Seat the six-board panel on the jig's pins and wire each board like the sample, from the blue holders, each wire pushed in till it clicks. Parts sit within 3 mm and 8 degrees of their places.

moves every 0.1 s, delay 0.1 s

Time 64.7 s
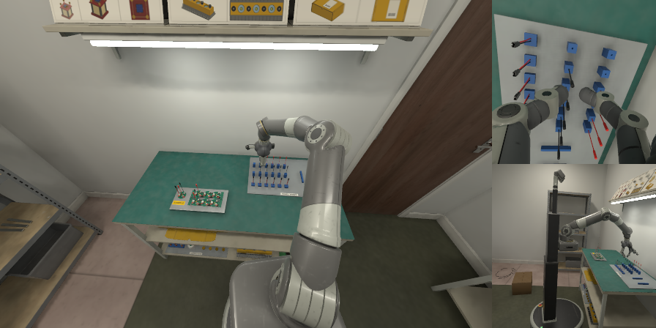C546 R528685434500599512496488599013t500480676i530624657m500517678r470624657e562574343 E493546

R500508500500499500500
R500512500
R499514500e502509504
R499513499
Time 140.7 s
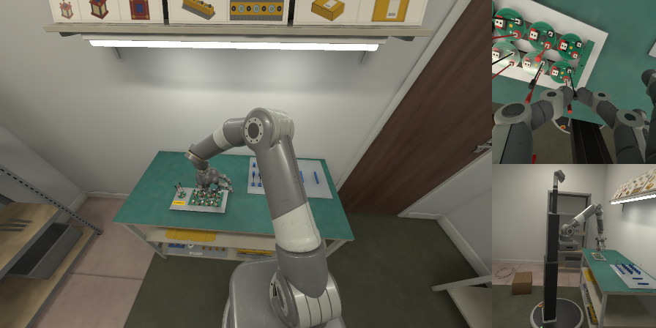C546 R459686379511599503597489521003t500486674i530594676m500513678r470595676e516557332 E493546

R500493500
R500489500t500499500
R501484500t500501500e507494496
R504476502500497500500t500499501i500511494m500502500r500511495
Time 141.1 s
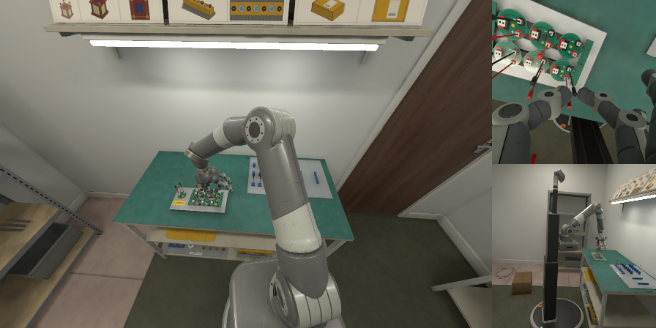C546 R459682379511599503597489521007t500484674i530594676m500515678r470595676e518555331 E493546

R509471506500494500500t500498501i500517491r500516491
R523477514500492500500t500497501i500517491m500502500r500517490
R537489524500491500500t500497501i500516490r500516489
R545499529499491500500i500514490m500501500r500512492
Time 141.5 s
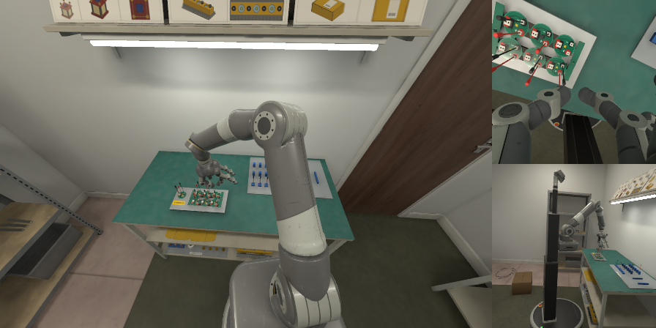C546 R464673382510599504595489529010t500483675i530609669m500516678r470609668e523551328 E493546

R546504529499491500500t500498501i500510492r500509493e526503508
R545505529500490500500i500506495r500506495e526505508
R545505529500490500500i500503497e524506507
R545505529500491500500r500503498e523507507
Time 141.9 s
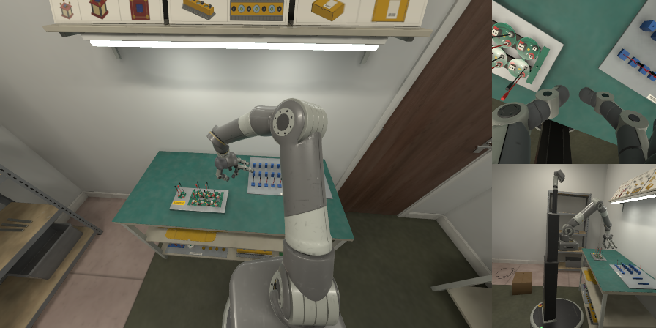C546 R487674396509599505589489545013t500481676i530623658m500517678r470623659e536552330 E493546

R545505530501491500500e523508507
R545505529501491499500e523509507
R546505529500491499500
R546506529500490500500
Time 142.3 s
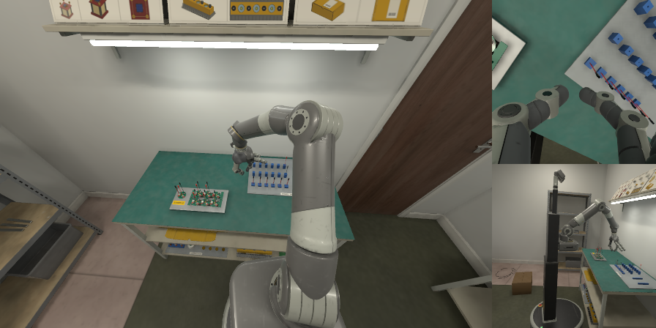C546 R507676409509599506581489557013t500481676i530624657m500517678r470625657e547556334 E493546

R545506529501490500500
R545505529501491500500
R545505529500491500500
R546505530500491500500e523519509
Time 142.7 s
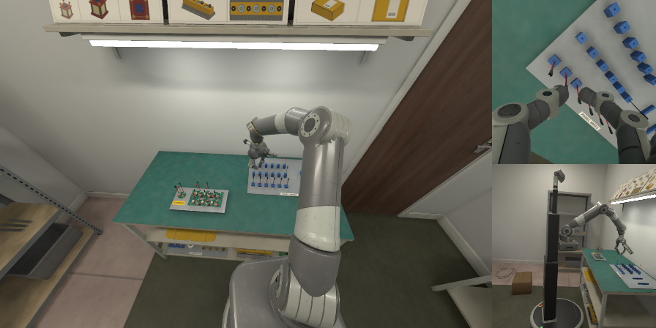C546 R527678422508599507572489569013t500481676i530624657m500517678r470625657e556563337 E493546

R546505530501491500500e522521509
R545505529501490500500e519522509
R545505528501490499500e517524510
R545505529501491499500
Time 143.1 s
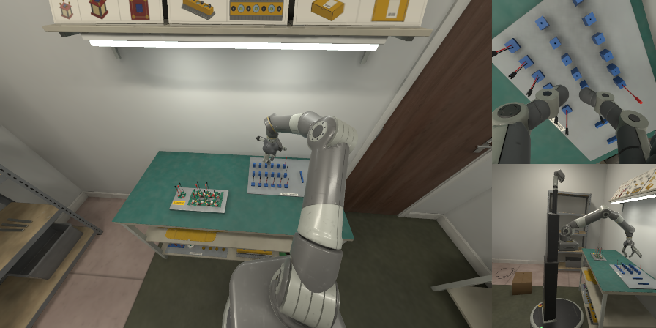C546 R548681434506599508560490579013t500481676i530624657m500517678r470625657e565573341 E493546

R545506529501491500500
R543506528501491500500
R539505525501491499500
R528505519501492499500
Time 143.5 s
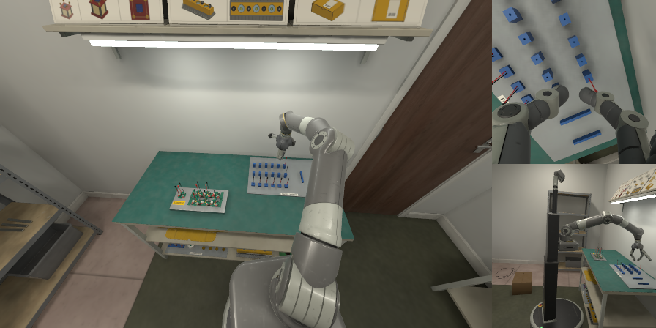C546 R567683447505599509549489587013t500481676i530624657m500517678r470625657e569587346 E493546

R517505512501494500500
R507503505501496500500
hold
Ri500504497
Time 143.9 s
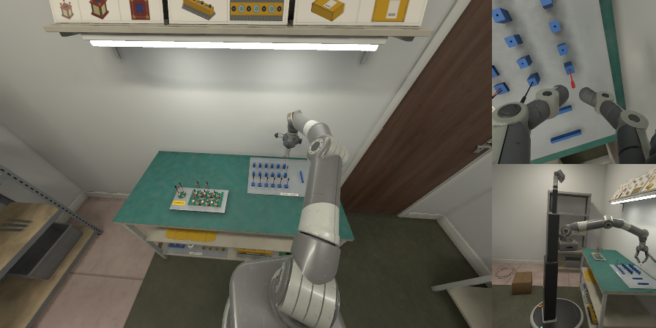C546 R574685451504599511541489590013t500481676i530621660m500517678r470625657e570591348 E493546

R499500501i500505496
hold
R499503502499500499500
R499507502i500508493
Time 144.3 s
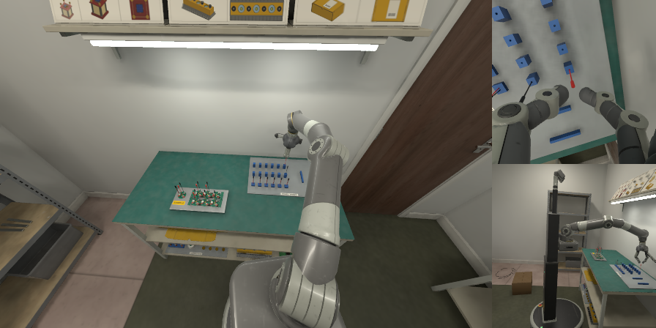C546 R574685451504599511541488590013t500481676i530621660m500517678r470625657e570592348 E493546

R499512503i500507493
R499516503i500508492
R499515503
R499512502t500505500i500507494m500496500
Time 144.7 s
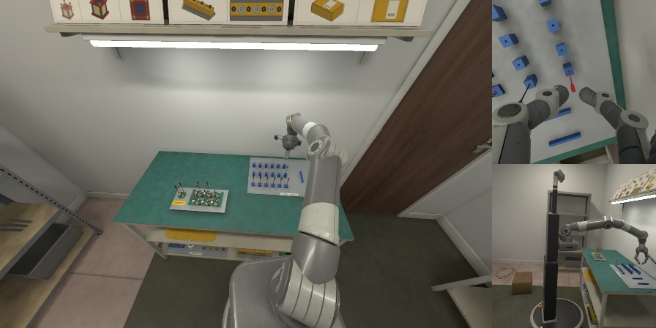C546 R574690451505599512542487590013t500481676i530621660m500517678r470625657e570593349 E493546

R500509502498500500500i500505496m500495500
R500506502497501500500t500505500i500504497
Rt500505500m500495500
Rt500505500m500495500
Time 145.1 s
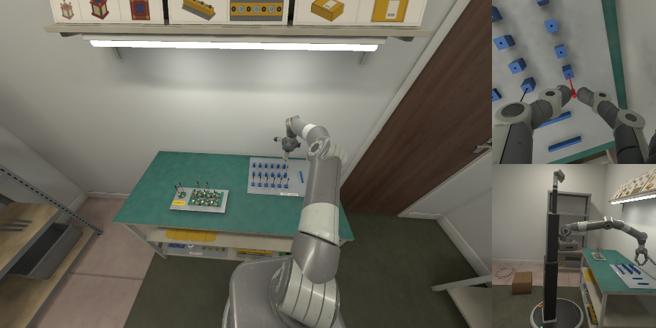C546 R574692452506599513543486589004t500485676i530619662m500513678r470625657e570594349 E493546

Rt500503499i500505496m500496499
Rt500506497i500502498m500490495r500497503
Rt500510495i500498502m500483492r500493506
R499502501t500511495i500493506m500483492r500492507
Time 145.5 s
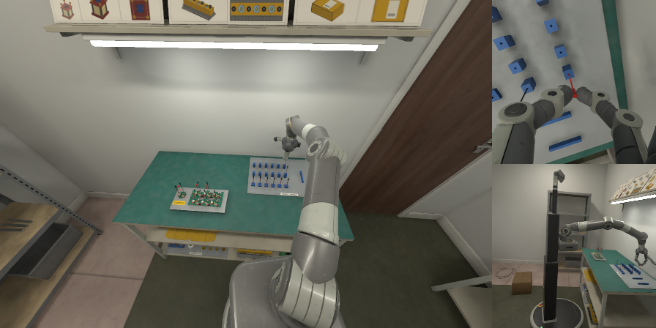C546 R574692452505599512543487590001t500487676i530619662m500512678r470623658e570595349 E493546

R499498500t500512495i500492506m500482492r500492506
R499493500t500511495r500492506
R500488500t500509496i500496503m500485493r500492506
R500486499t500506498m500490496r500492505
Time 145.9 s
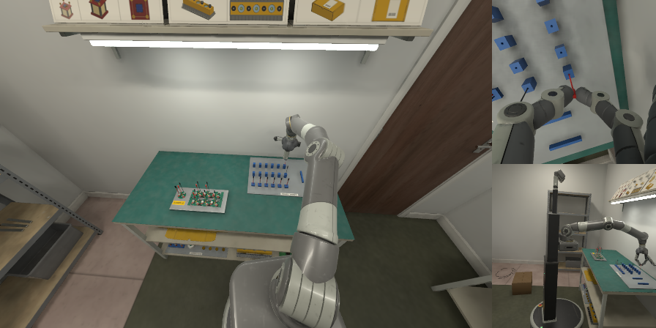C546 R574691451505599510542488590000t500488676i530609670m500511678r470614666e569595349 E493546

R499485499t500505498m500492497r500493504
R499485499500501500500r500497502
R495481497500503500500r500495502e501489497
R489478493499506500500
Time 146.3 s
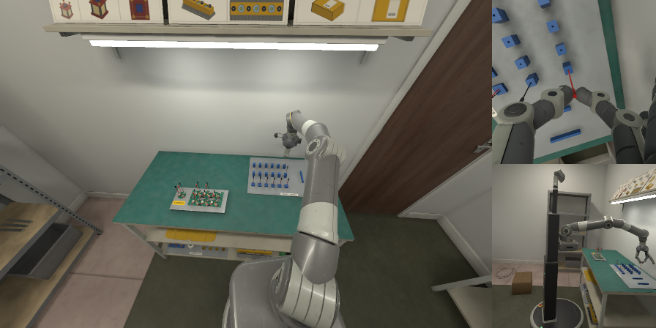C546 R574683451506599510544488589001t500487676i530609670m500512678r470607671e569590348 E493546

R475484486500508500500r500497501
R461492479500509500500m500491496r500495502
R455497474500510500500t500507497m500489495r500494503
R455499474500510500500t500508497i500499500m500487495
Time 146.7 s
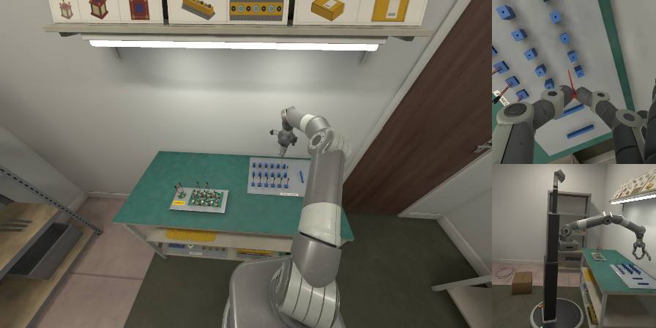C546 R561678444507599510555488583001t500487676i530609670m500512678r470600674e565577343 E493546

R456501474499509500500t500509496m500485494e488479492
R455501474499509501500t500510496m500484493r500498501e488482493
R455500474499509501500t500512495i500495503m500482492e485483493
R455500474499509500500i500493504e482484493
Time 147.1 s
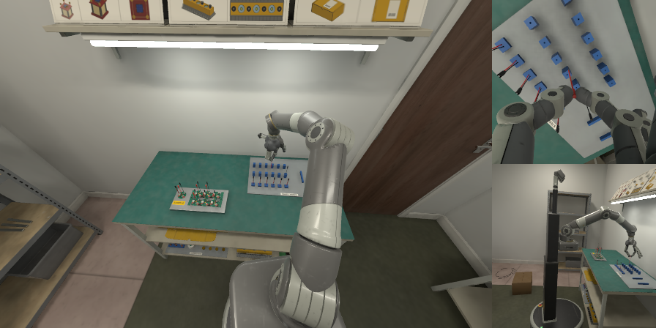C546 R541678433508599509566488574000t500487676i530607670m500511678r470596676e559568340 E493546

R455501474499510500500e481486495
R455501474500510500500t500511495i500496502e480487495
R456500474500509500500i500497501
R456500474499509501500
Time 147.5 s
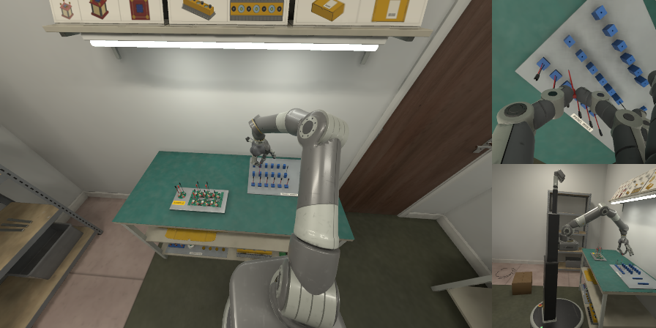C546 R520678421510599507577488563000t500488676i530600674m500511678r470595676e550562337 E493546

R455500475499509501500i500497501
R455501474500509500500i500496502
R455500474500510500500e478494497
R455500474499510500500e479497498
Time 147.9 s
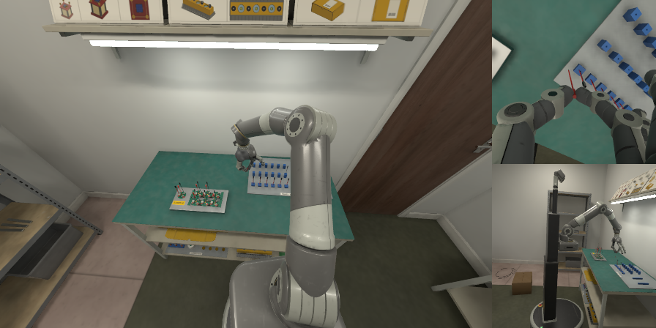C546 R500678410510599506585488551000t500488676i530596676m500511678r470595676e539558336 E493546

R456501475499509500500e477498497
R456501475500509501500e476498496
R455500474500509501500e476498496
R456500474500509500500e475500497
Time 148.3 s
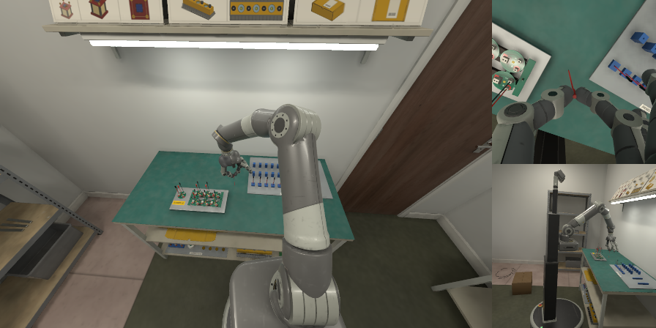C546 R481678399510599504592489538000t500488676i530595677m500511678r470595676e529557334 E493546

R457502475500509500500e475502498
R461503477500509500500e477504499
R472505484500508500500
R484507491500506501500
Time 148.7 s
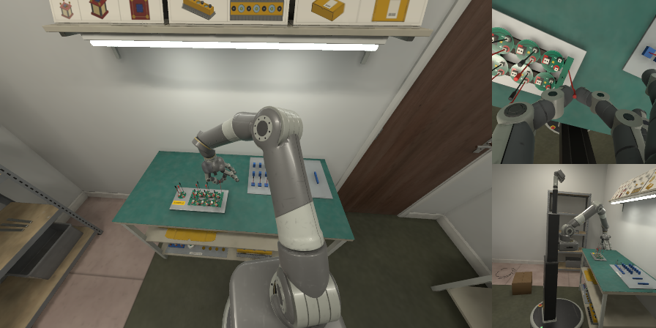C546 R464679390511599503596488526000t500488676i530595677m500511678r470595676e521558334 E493546

R494505497
Rt500509496m500485493r500499500
Rt500506498i500499500m500490496
Rt500505498i500500499m500492497
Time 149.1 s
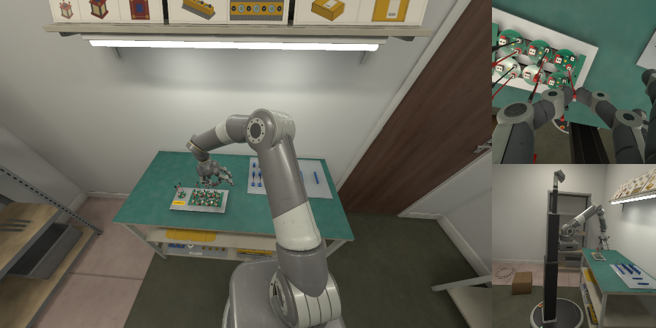C546 R460681387511599502597489521000t500488676i530595677m500511678r470594676e518559334 E493546

Ri500502499r500502499
R501501500
R502502500i500503499r500503499
R502504500
R501506500500501500500
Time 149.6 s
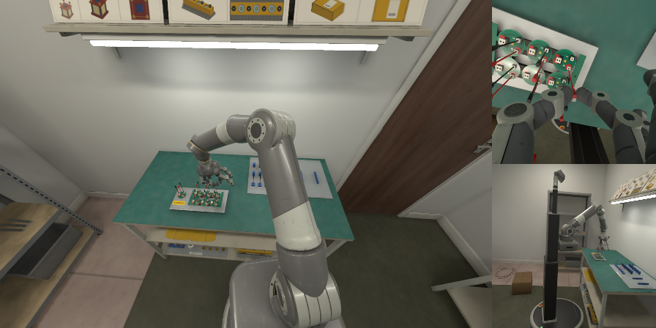C546 R460682388511599502597489521001t500487676i530597675m500512678r470597675e518559335 E493546

R500506500
R499505500
R500503500
hold
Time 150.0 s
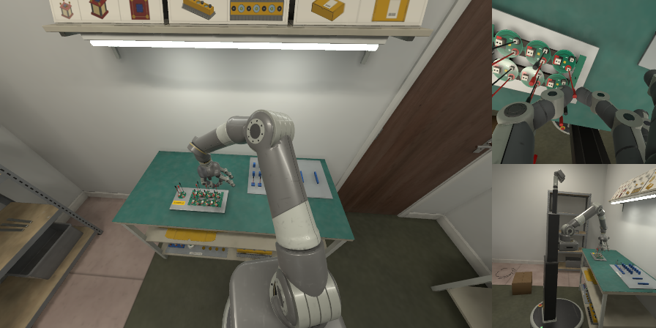C546 R460684387511599502597489520001t500487676i530597675m500512678r470598675e517561335 E493546

hold
hold
R500501500t500508497i500502499m500487494r500501500
R500503500t500510495i500501500m500483492r500499500
R500505500i500499500r500498501
